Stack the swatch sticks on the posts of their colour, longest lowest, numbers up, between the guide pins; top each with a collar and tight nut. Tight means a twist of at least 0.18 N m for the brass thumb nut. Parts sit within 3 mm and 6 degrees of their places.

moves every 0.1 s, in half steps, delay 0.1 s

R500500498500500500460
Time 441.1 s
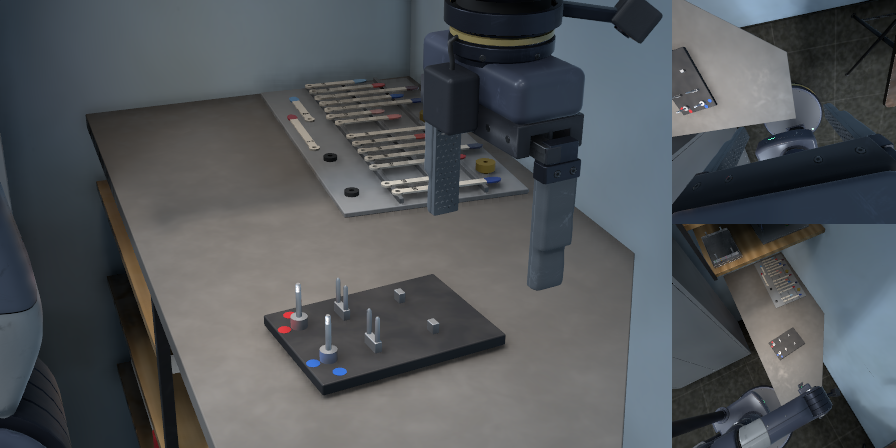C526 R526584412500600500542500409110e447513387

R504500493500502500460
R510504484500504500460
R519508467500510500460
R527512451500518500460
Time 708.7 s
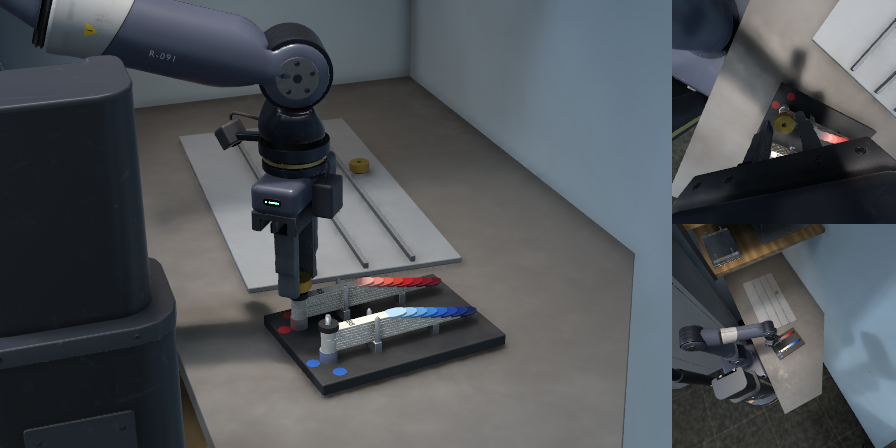C526 R492641503500600500537500593035e415550492

hold
hold
R500500500500502500493
hold
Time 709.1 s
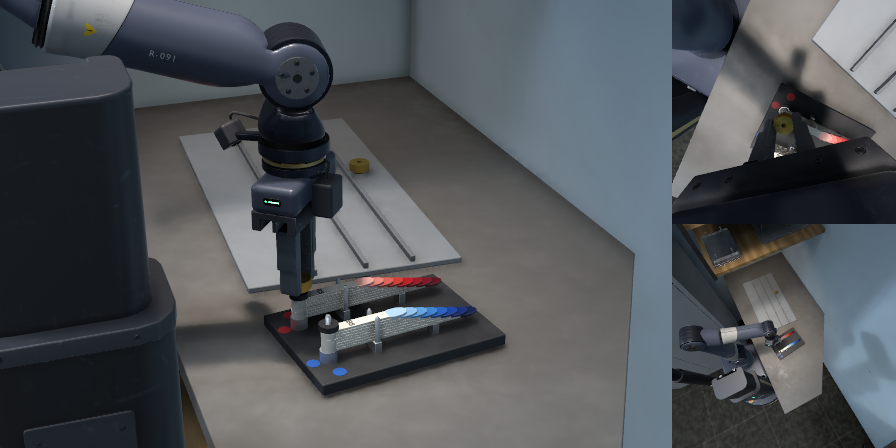C526 R492641503500600500537500593025e415550492

R500500500500524500504
R500500500500566500500
R500500500500598500500
R500500500498608500500
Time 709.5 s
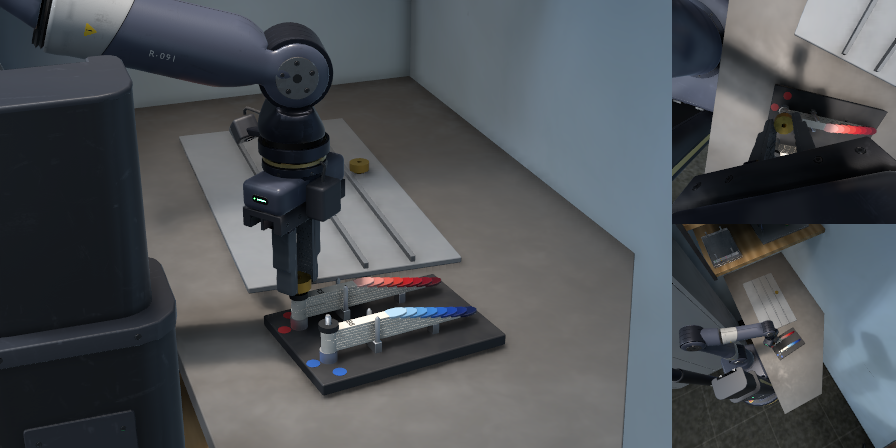C526 R492641503500600500565500576025e415550492

R500500500498608500500
R500500500500608500500
R500500500500608500500
R500500500500608500500
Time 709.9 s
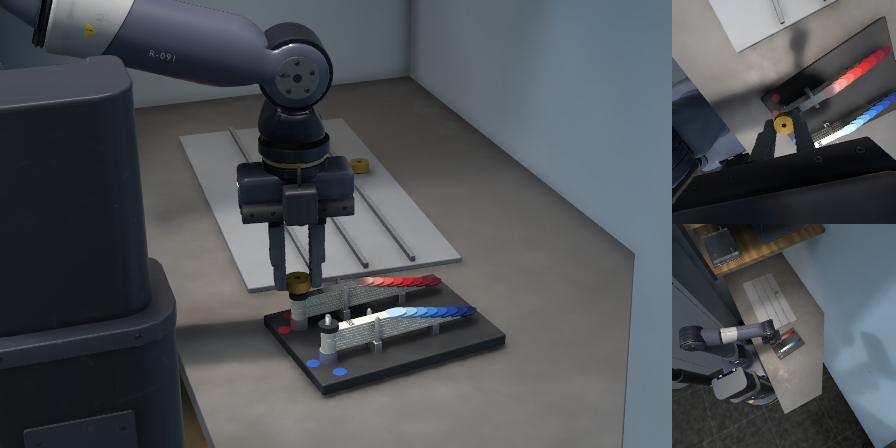C526 R492641503500600500600500505025e415550492

R500500500500610500500
R500500500500608500500
R500500500500608500500
R500500500500608500500
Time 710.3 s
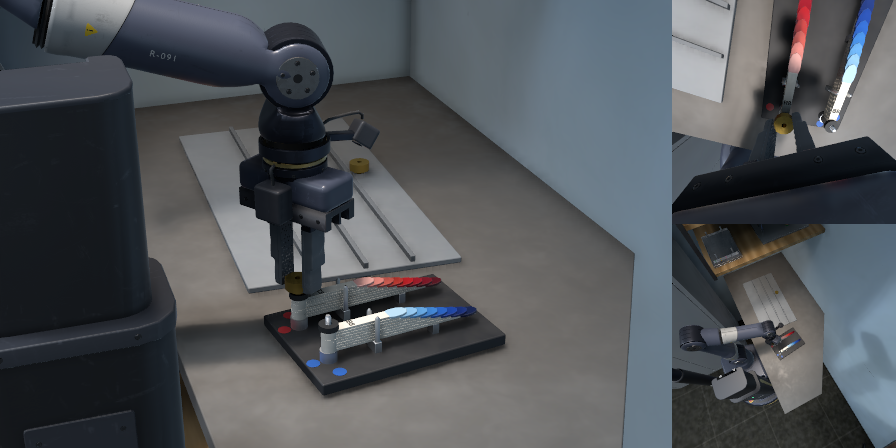C526 R492641503500600500572500430025e415550492

R500500500500608500500
R498500500500608500500
R498498500500608500500
R498498500500608500500
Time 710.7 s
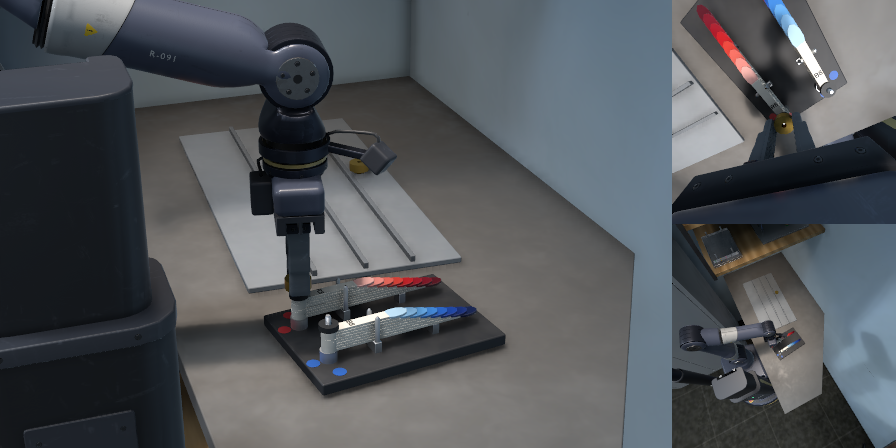C526 R492641503500600500499500400025e415550492

R498498500500610500500
R500498500500608500500
R500498502500608500500
R500498502500608500500
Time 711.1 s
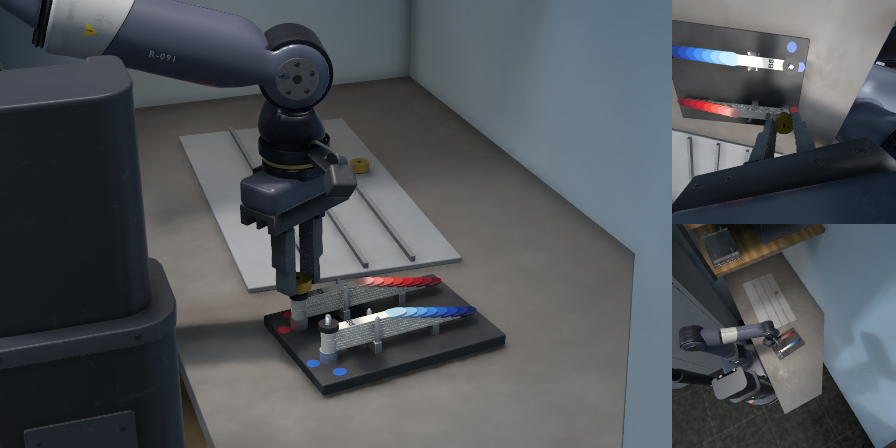C526 R492641503500600500426500432025e415550492

R500498502500608500500
R500498502500608500500
R500498502500608500500
R500498502500608500500
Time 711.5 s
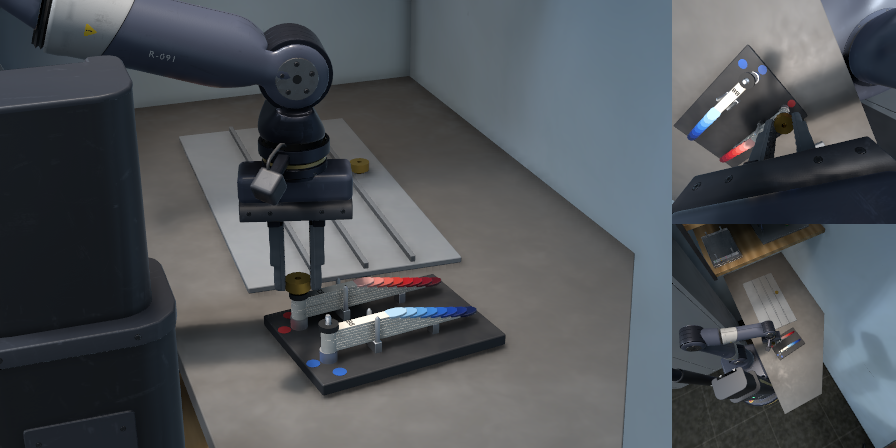C526 R492641503500600500400500507025e415550492

R500498502500610500500
R500498502500608500500
R500498500500596500500
R500498500500574500500
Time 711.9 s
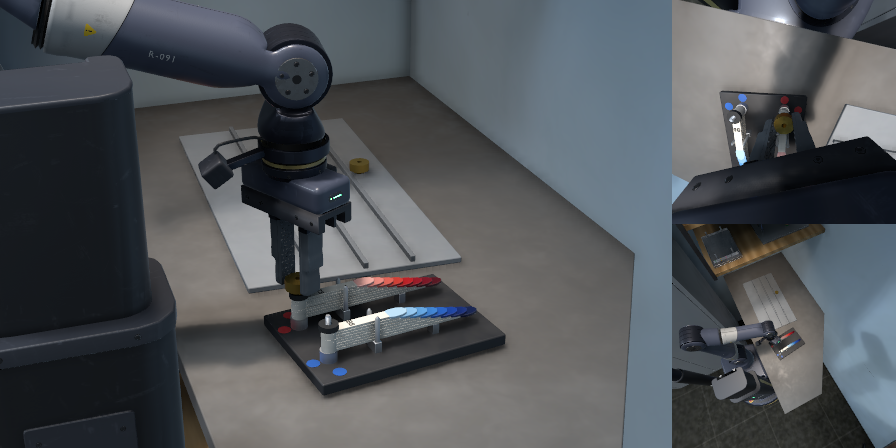C526 R492641503500600500436500577025e415550492

R500498500500548500500
R500498500500520500500
hold
hold
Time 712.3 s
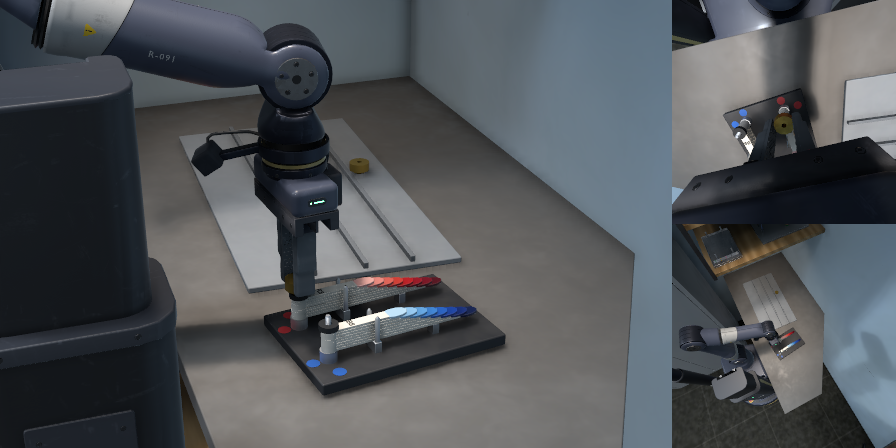C526 R492641503500600500461500592025e415550492

R500498500500500500510
hold
hold
hold
R500500502500492500500
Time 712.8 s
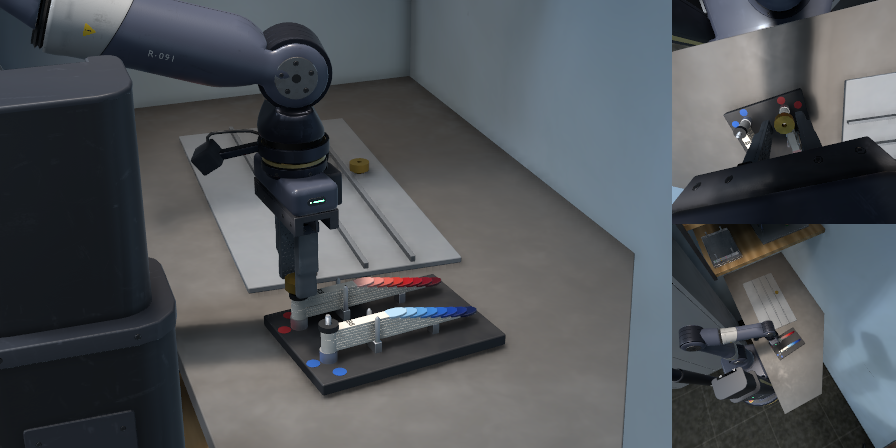C526 R492641503500600500461500592035e415550492

R500500502500454500500
R500500500500414500500
R502500500500396500500
R502500500500392500500
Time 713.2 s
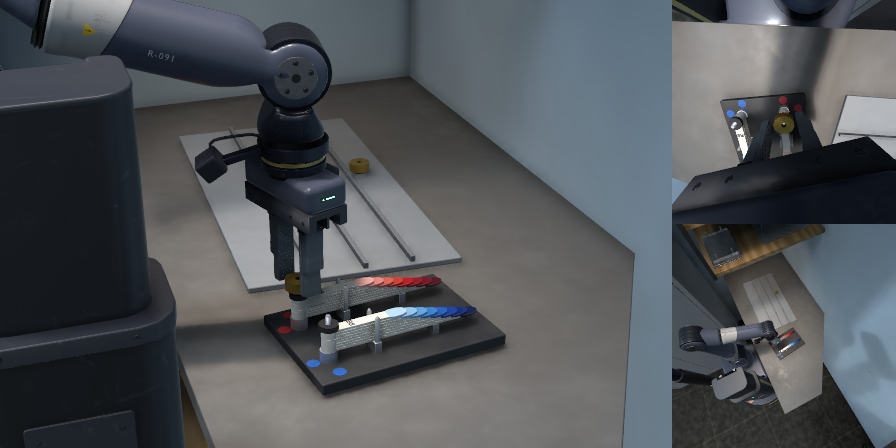C526 R492641503500600500433500574035e414550492

R500500502500392500500
R500500500500390500500
R500500500500390500500
R500500500500392500500
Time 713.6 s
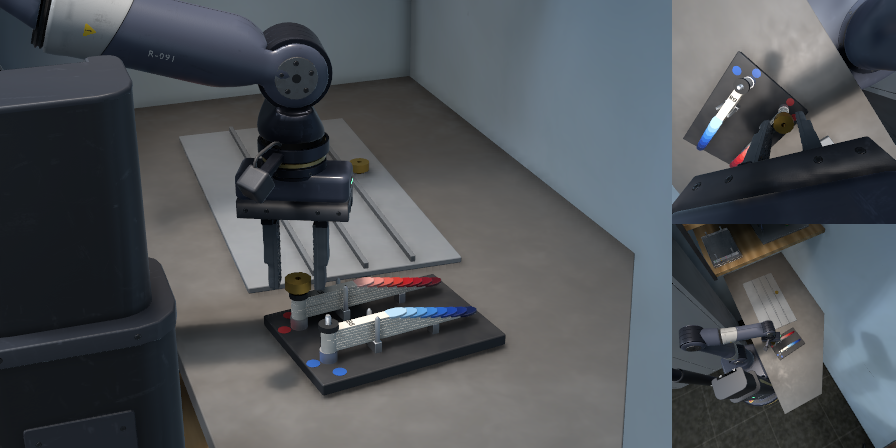C526 R492641503500600500400500502035e415550492

R500500502500392500500
R500500500500392500500
R500500500498390500500
R500500500498390500500
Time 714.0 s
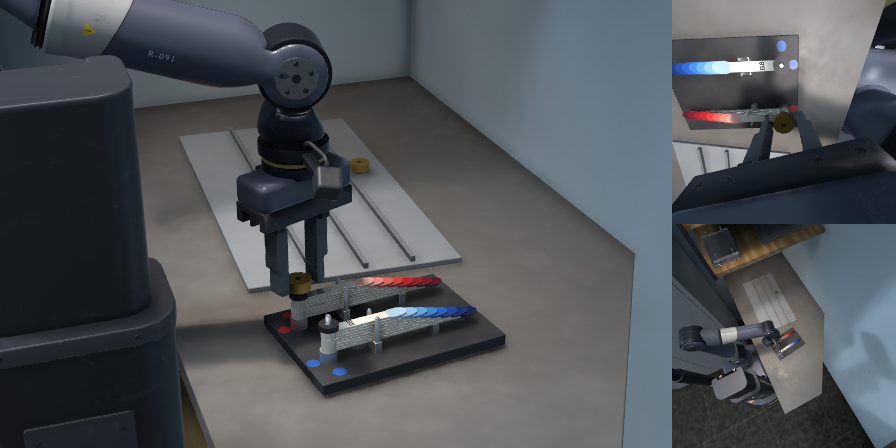C526 R492641503500600500430500429035e415550492

R500500502500392500500
R500500500500390502500
R500498500500390502500
R502498500500390500500
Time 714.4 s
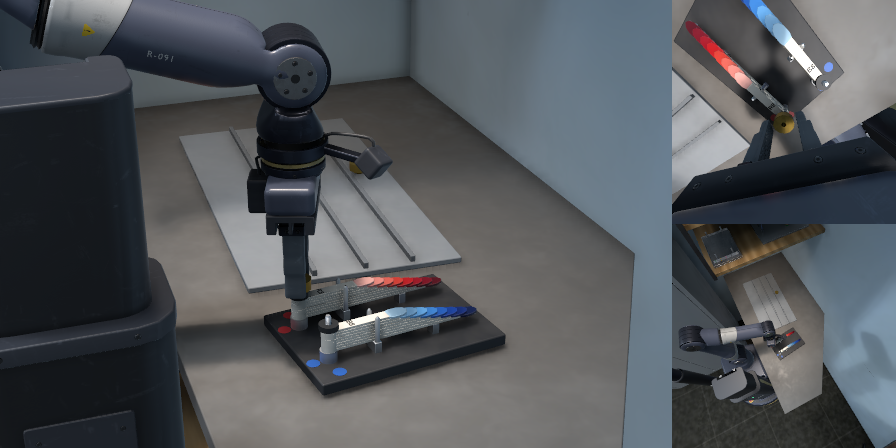C526 R492641503500600500505500400035e415550492

R502500500500392500500
R500500502500392500500
R500500502500392500500
R500500500500392500500
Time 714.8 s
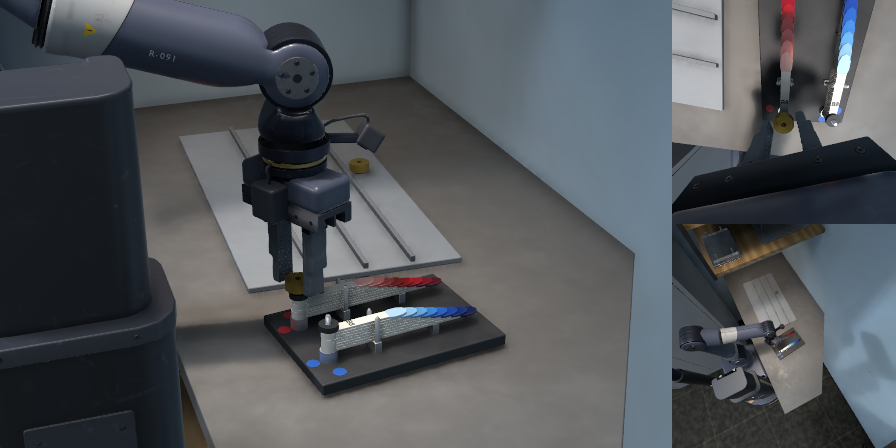C526 R492641503500600500576500436035e415550492

R500500500500390500500
R500500500500396500500
R500500500498414500500
R500500500498438500500
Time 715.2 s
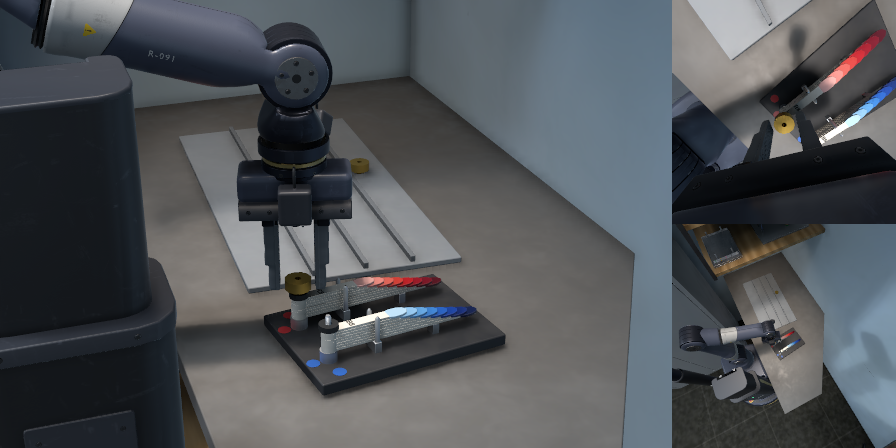C526 R492641503500600500599500511035e415550492

R500500502500466500500
hold
hold
R500500500500500500465
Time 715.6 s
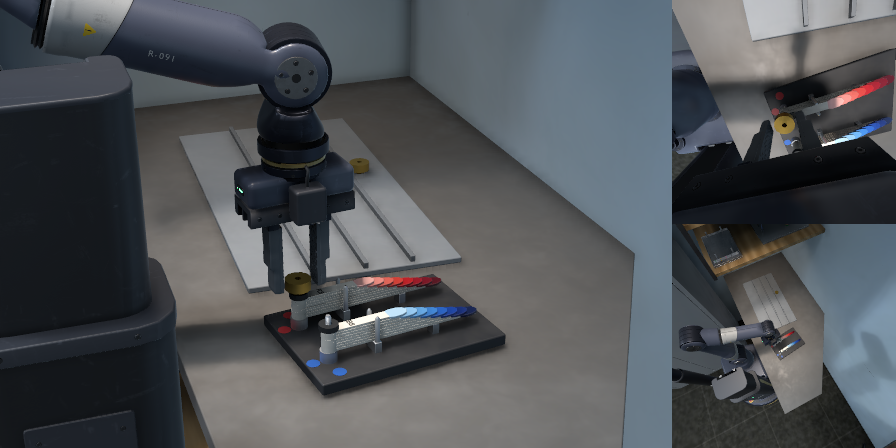C526 R492641503500600500592500539035e415550492

hold
hold
R500500500
R500500500500508500500
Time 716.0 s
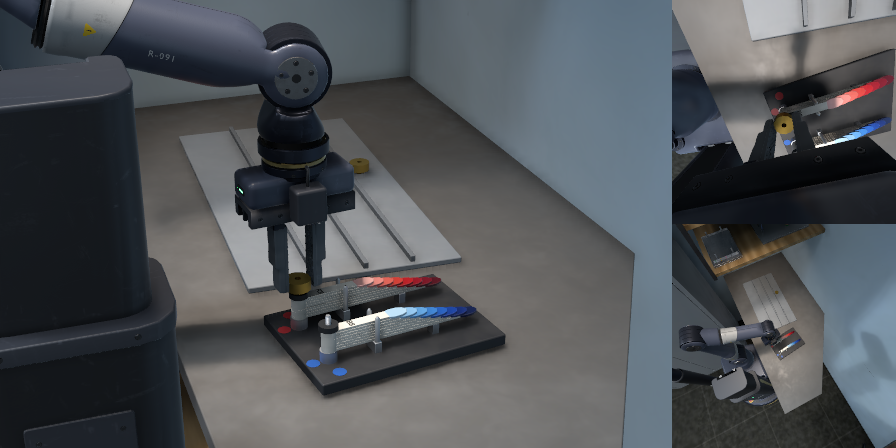C526 R492641503500600500592500540025e415550492

R500500500500546500500
R500500500500584500500
R500500500500602500500
R500500500500604500500
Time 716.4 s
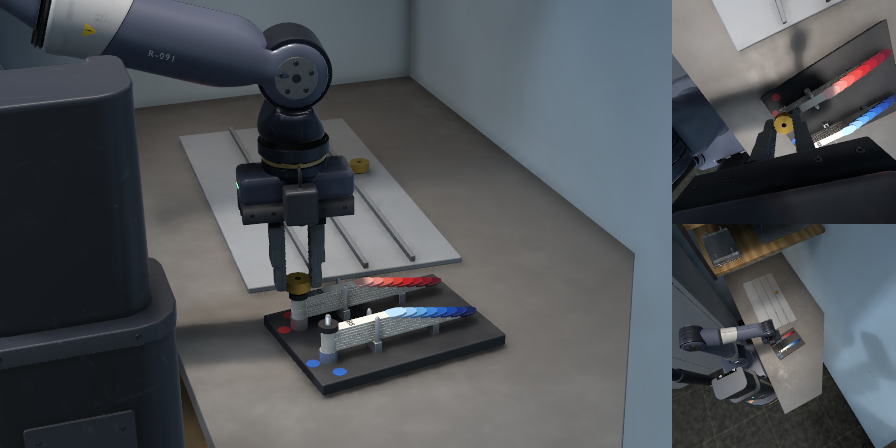C526 R492641503500600500600500508025e415550492

R500500500500604500500
R500498500500604500500
R500498500500606500500
R500498500500606500500
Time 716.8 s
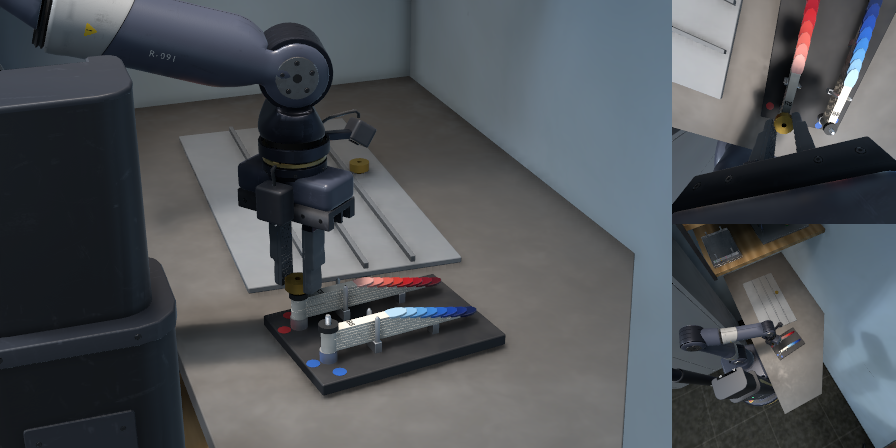C526 R492641503500600500576500435025e415550492

R500498500500606500500
R500498500500606500500
R500498500500604500500
R500498500500600500500
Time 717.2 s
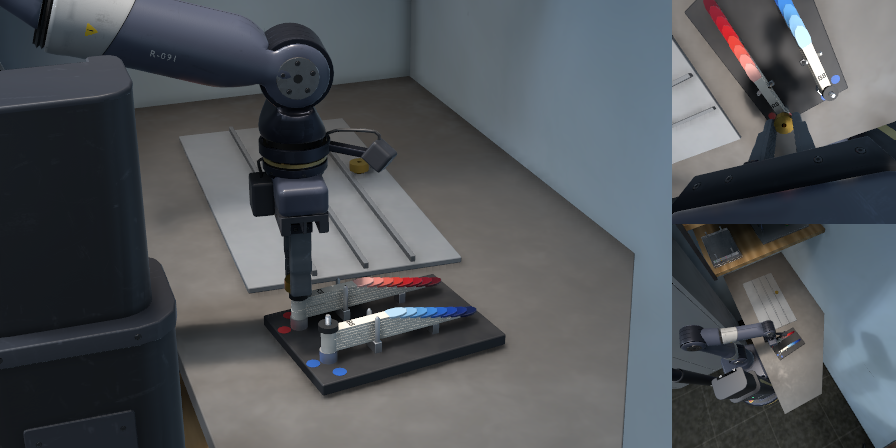C526 R492641503500600500507500400025e415550492

R500498500500584500500
R500498500500564500500
R500498500500550500500
R500498500500544500500
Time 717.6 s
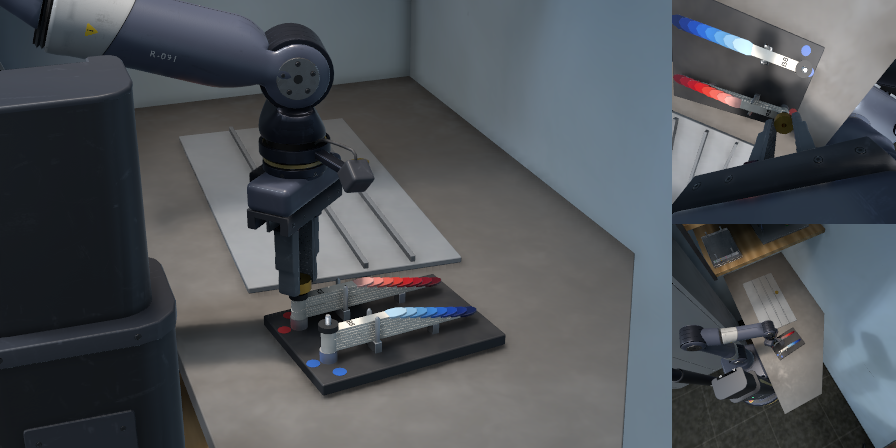C526 R492641503500600500447500415025e415550492

R500498502500542500500
R500498502500542500500
R500498502500542500500
R500498500500542500500
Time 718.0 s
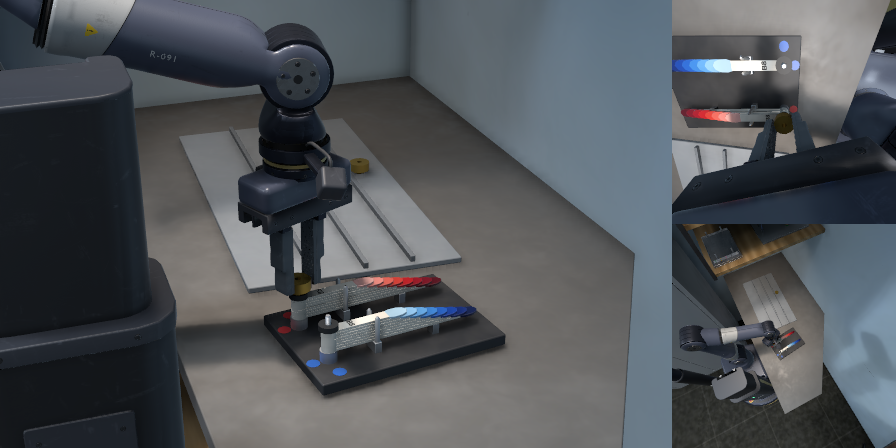C526 R492641503500600500423500436025e415550492

R500498500500542500500
R500498500498542500500
R500498502498532500500
R500498502500520500500
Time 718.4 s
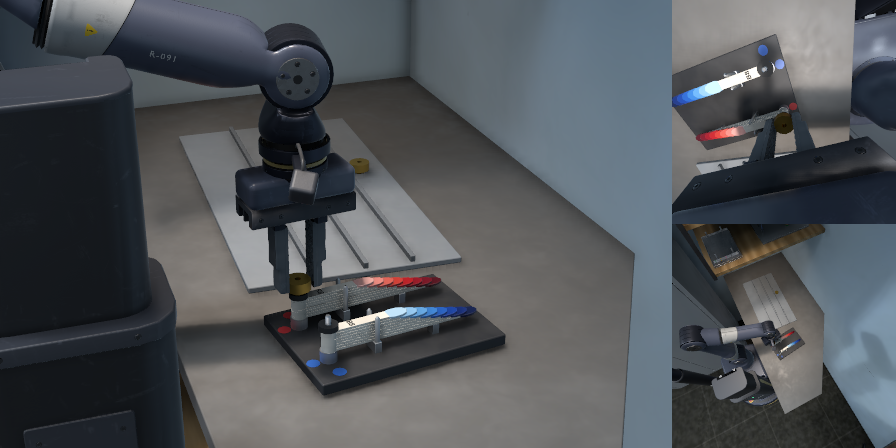C526 R492641503500600500407500464025e415550492

R500498502500514500500
R500498502500514500500
R500500500500500500500
hold
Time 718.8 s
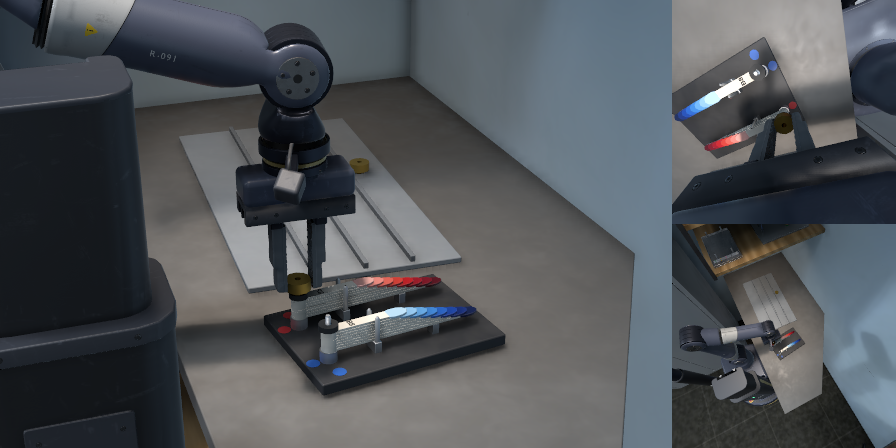C526 R492641503500600500403500476025e415550492

hold
hold
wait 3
R500500500500510500500
R500500500500522500500
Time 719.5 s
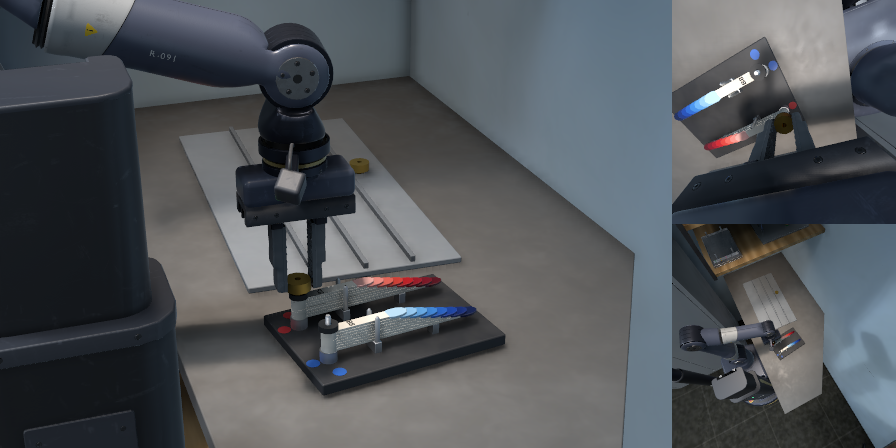C526 R492641503500600500404500474025e415550492

R500500500500528500500
R500500500500528500500
R500500500500524500500
R500500500500518500500
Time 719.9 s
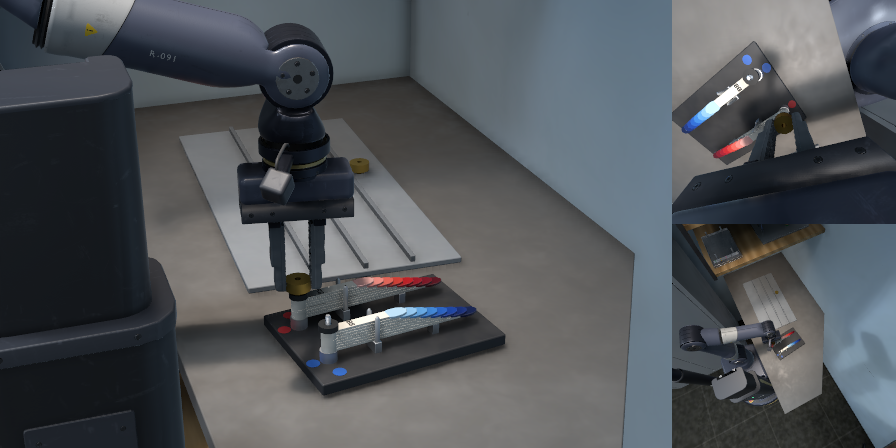C526 R492641503500600500400500490025e415550492

R500500500500510500500
hold
hold
hold
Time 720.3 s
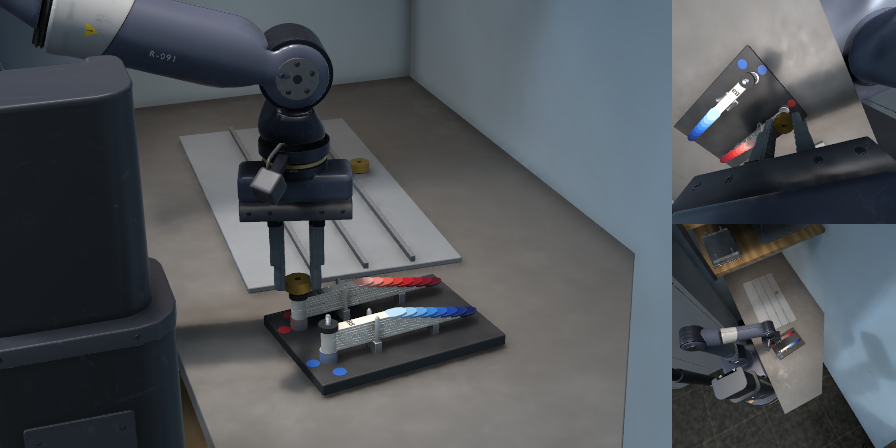C526 R492641503500600500400500498025e415550492

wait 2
R500500500500508500500
R500500500500514500500
R500500500500514500500
R500500502498510500500
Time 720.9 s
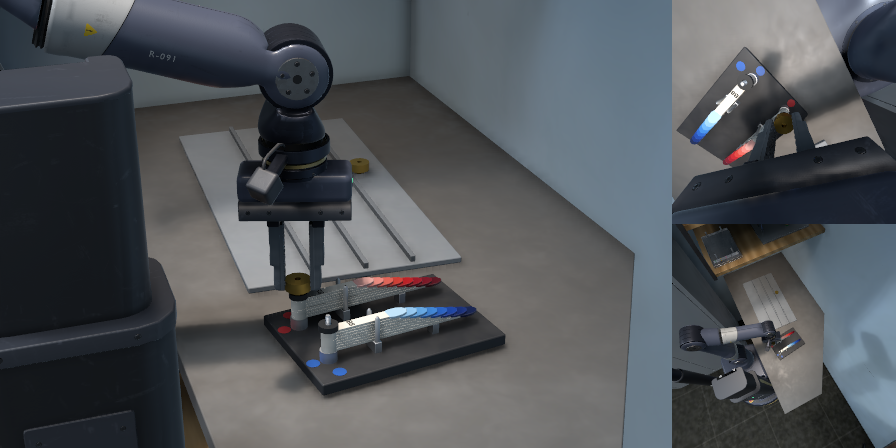C526 R492641503500600500400500503025e415550492

hold
R500500502500504500500
hold
hold
R500500500500504500513
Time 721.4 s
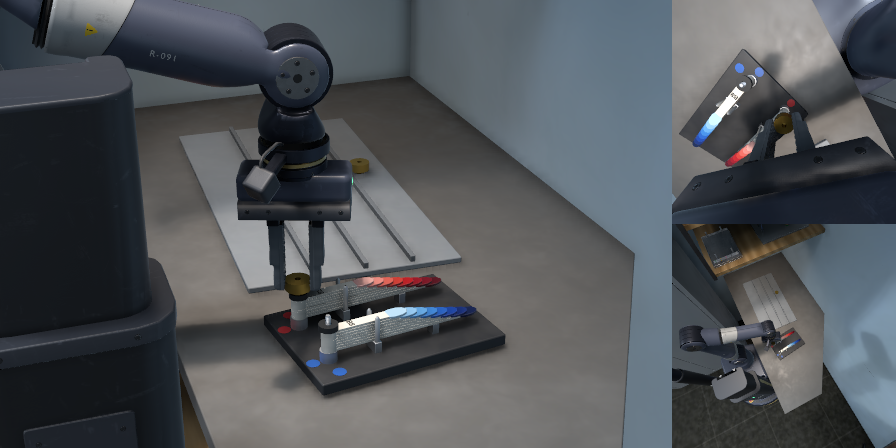C526 R492641503500600499400500506025e415550491

hold
hold
hold
hold
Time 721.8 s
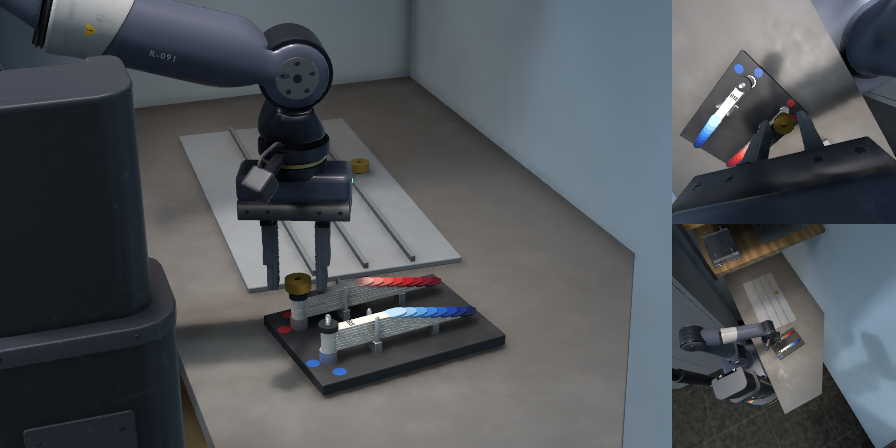C526 R492641503500600499400500507038e415550492

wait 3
R502500502
hold
hold
R500500500
hold
hold
R501490504
R502480511500498500503
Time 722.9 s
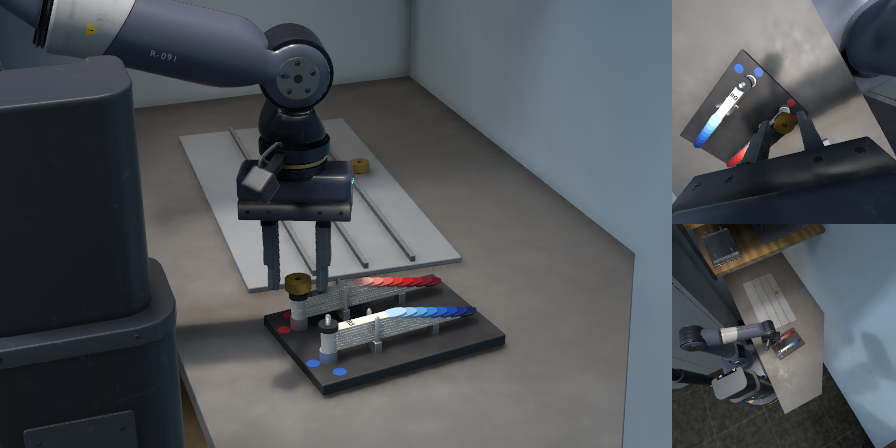C526 R492641503500600499400500508038e415550492

R503480531500490500500
R509484553500482500500
R514492569500474500500
R514500577502468500500
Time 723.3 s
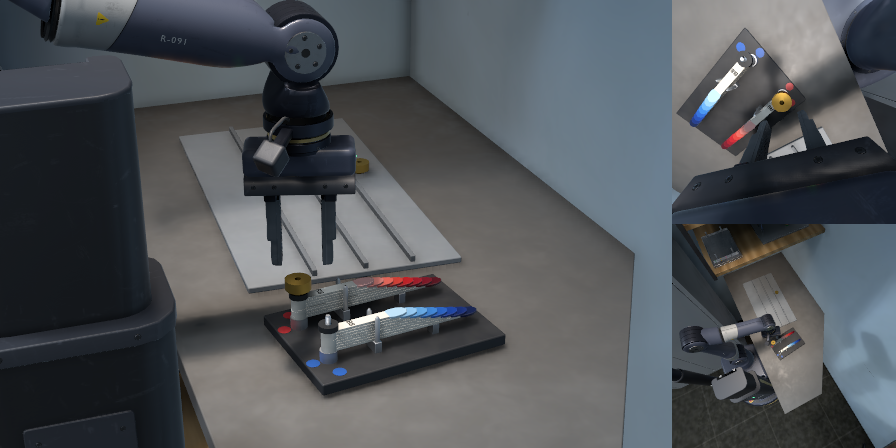C526 R493637511500600499400500498041e416550490

R512506574502466500500
R511506570500466500500
R510506568500464500500
R511506564502464500500
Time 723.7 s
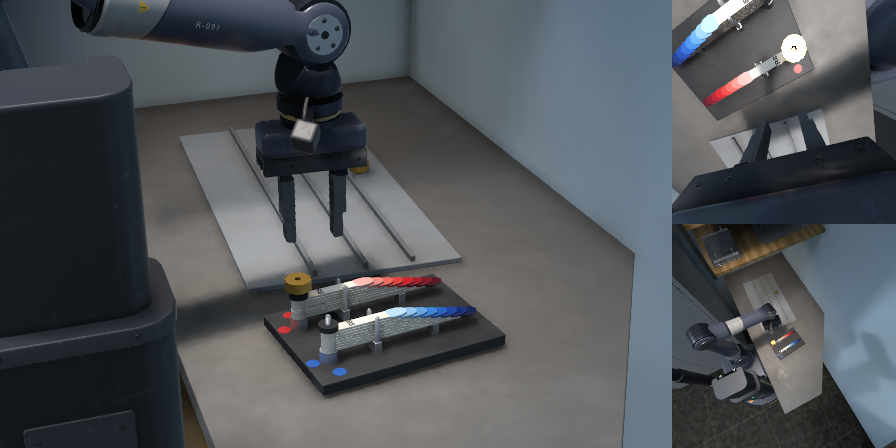C526 R496638527500600499404500473041e425549491

R511506560502464500500
R509504559502464500500
R510504557502466500500
R510504556500466500500
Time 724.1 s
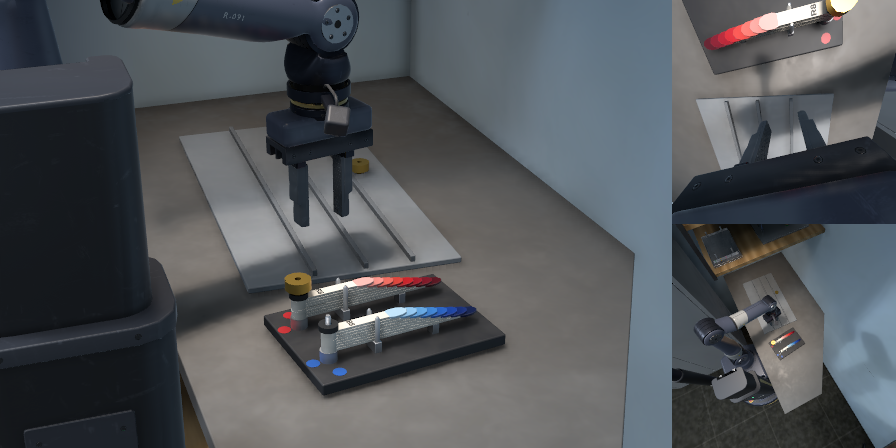C526 R499639540500600500415500448041e433549496

R508504555500466500500
R508504555502464500500
R509506553502464500500
R509506553500466500500
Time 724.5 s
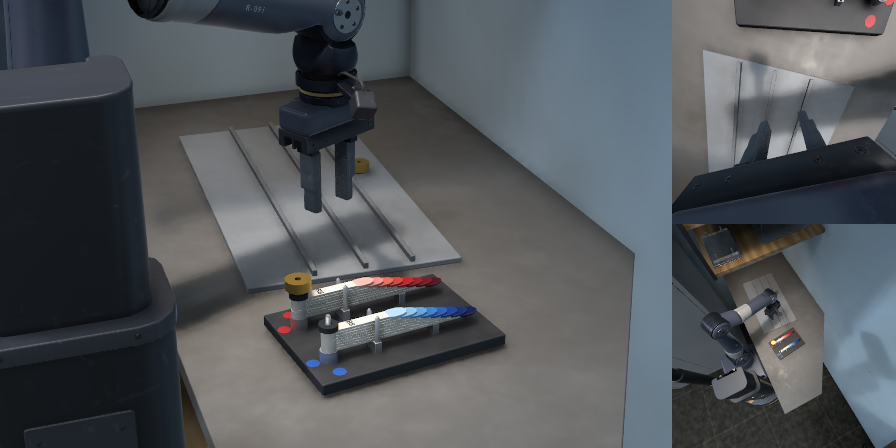C526 R501640552500600500432500427041e440549502

R508504555500466500500
R508504555500464500500
R509504553502464500500
R509504553502466500500
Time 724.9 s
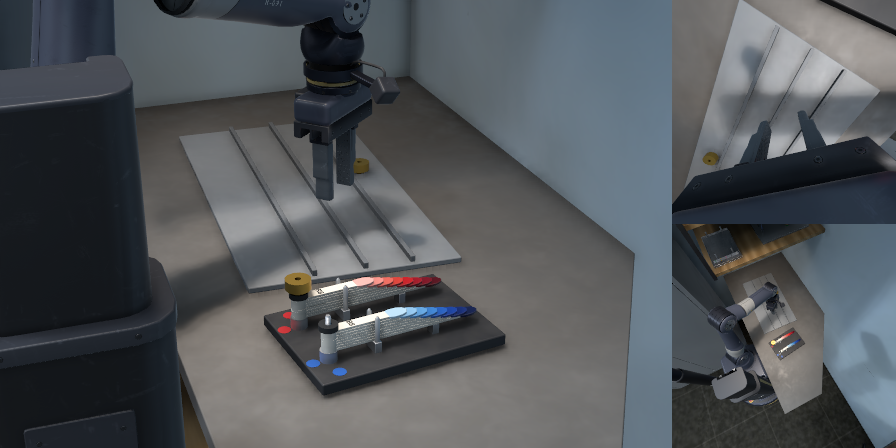C526 R503641564500600499454499411041e446551509

R510504556500466500500
R510504557500464500500
R510504557502466500500
R507504559502466500500
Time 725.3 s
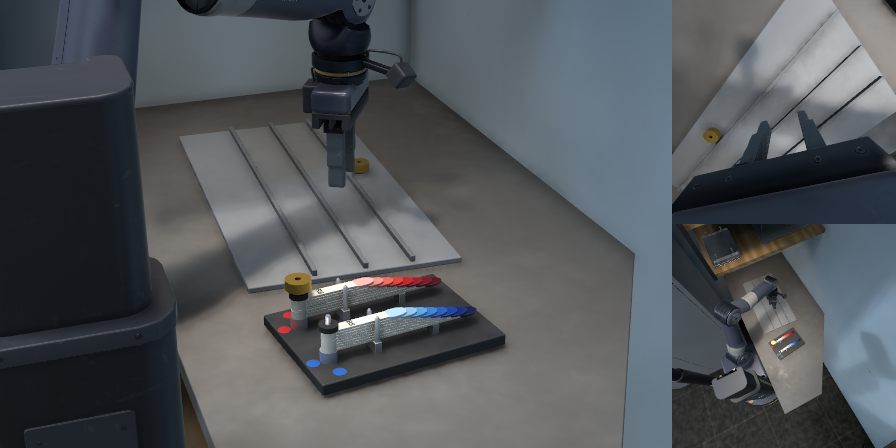C526 R505642576500600500479500402041e451554517

R509504561500464500500
R511506564500464500500
R512506568500466500500
R511506570502466498500
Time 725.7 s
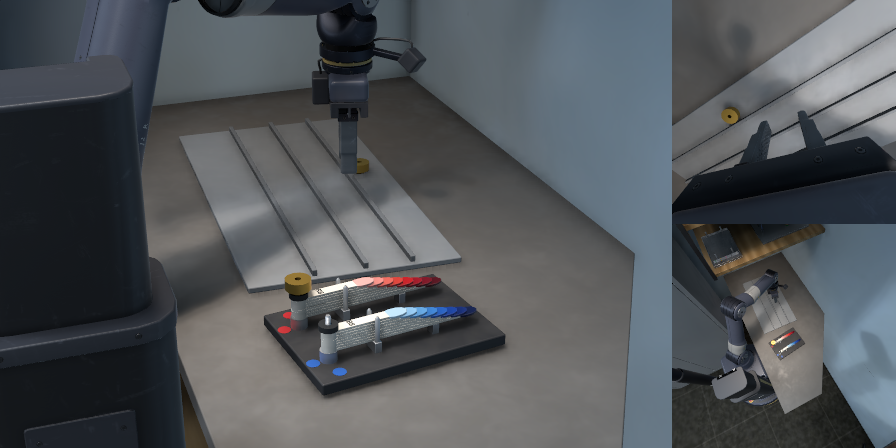C526 R508643590500600499505499400041e457559526

R511506572502468498500
R511506570500472500500
R509506559500480500500
R507506544502490500500
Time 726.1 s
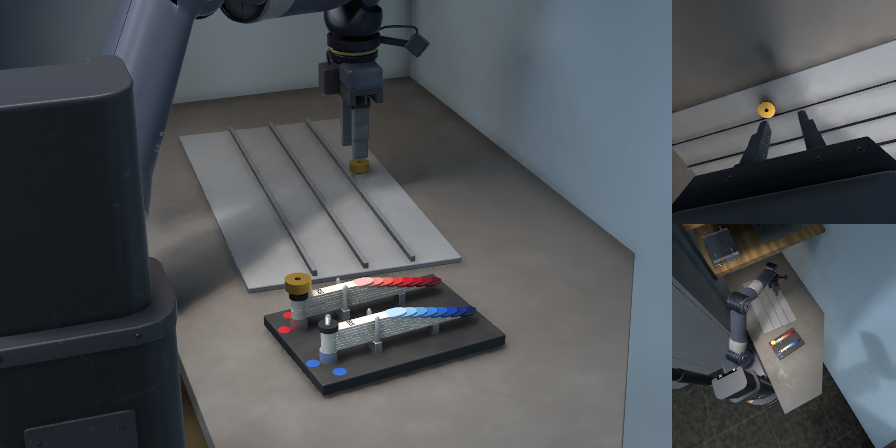C526 R511645605500600499527499404041e462566538

R504504528502496500500
R503504515
R501502506
hold
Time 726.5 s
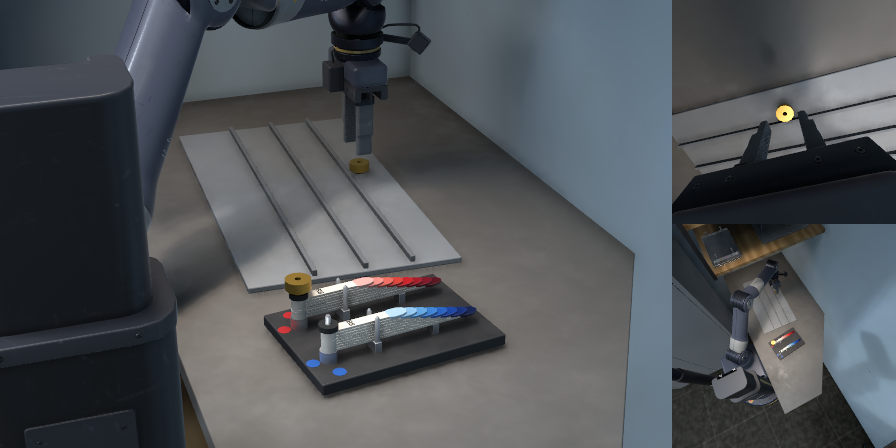C526 R512646611500600500531500405041e464570543

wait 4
R498498498
hold
hold
hold
R501506496
R501516494
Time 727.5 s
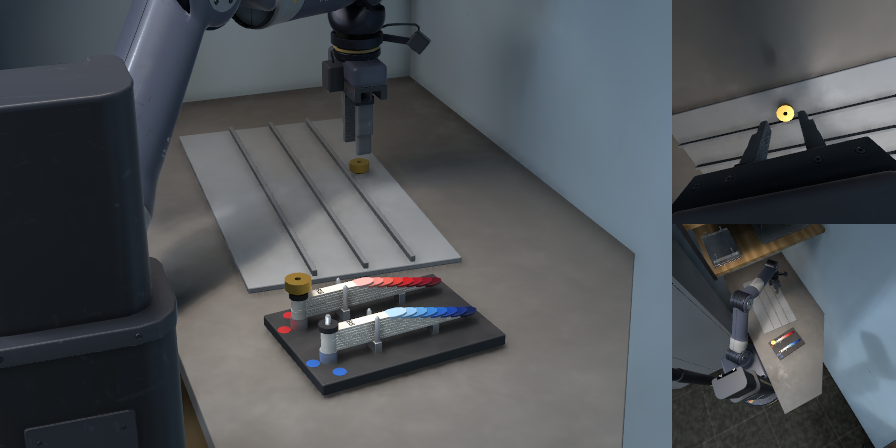C526 R511646611500600500530500405041e464570543

R501524494
R501528496
R500526498
R498520498
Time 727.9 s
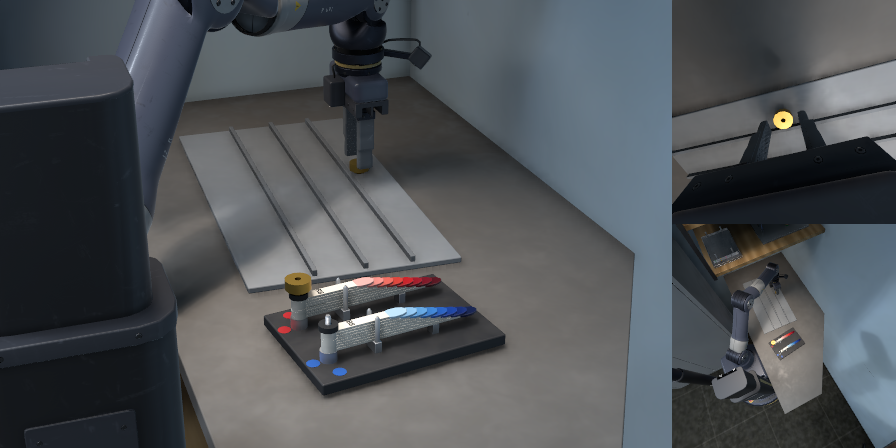C526 R512651610500600500530500405041e465571543

R498514500
R500508500
hold
hold
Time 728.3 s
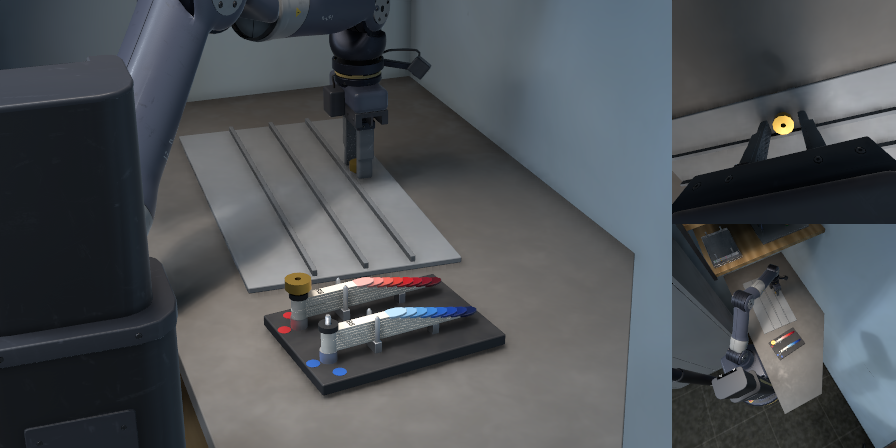C526 R512654610500600500530500405041e465572544

R498498498500500500460
hold
hold
hold
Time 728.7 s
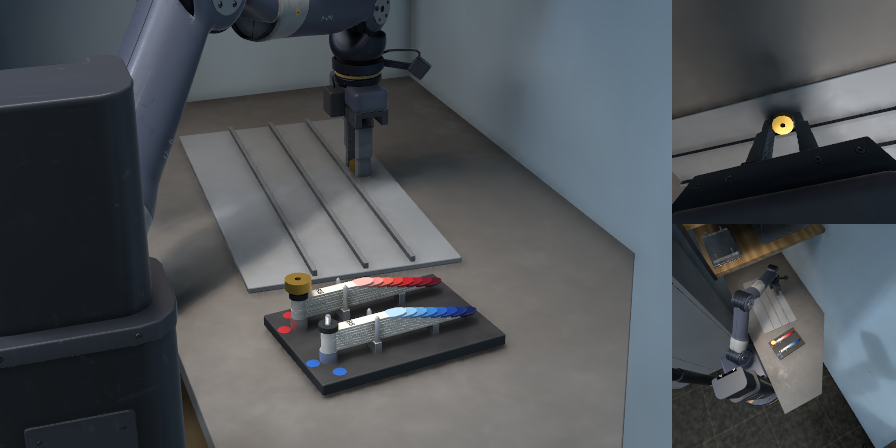C526 R512654610500600500530500405027e465572544

hold
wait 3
R500488498
R499474494
R497460477
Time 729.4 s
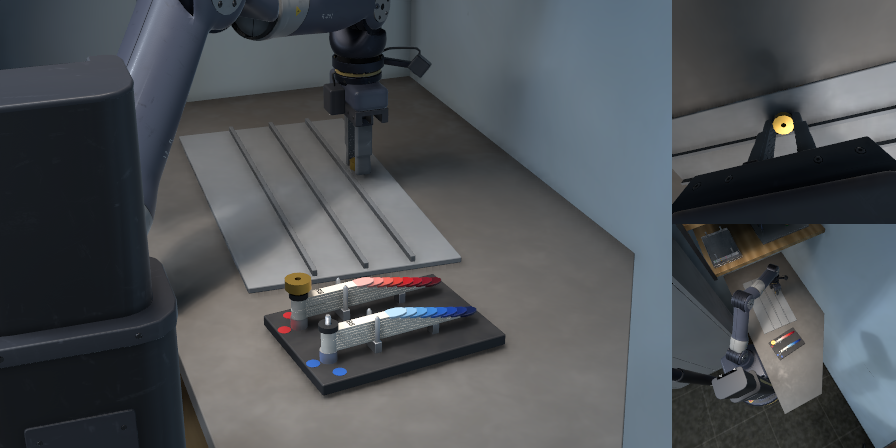C526 R512653610500600500530500405026e465571544

R495454456
R493460429500498500500
R492472408
R490482395498498500500
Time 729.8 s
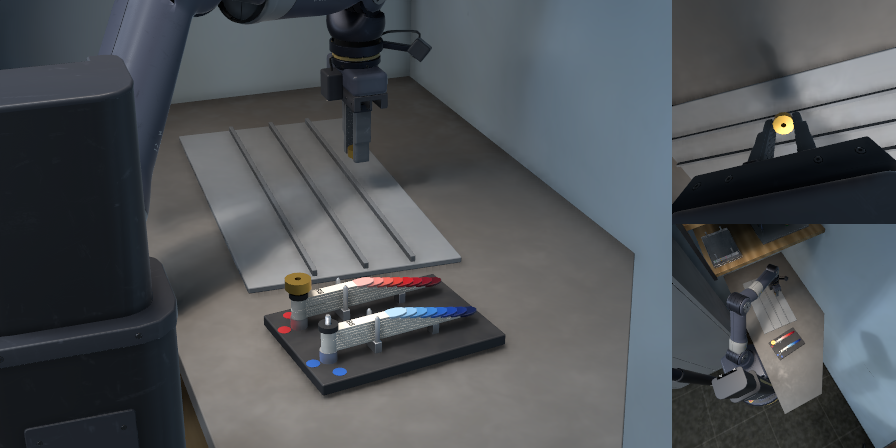C526 R511645598500600500531500405026e462565536

R489488393498496500500
R489492391
R492492390500496500500
R491490392
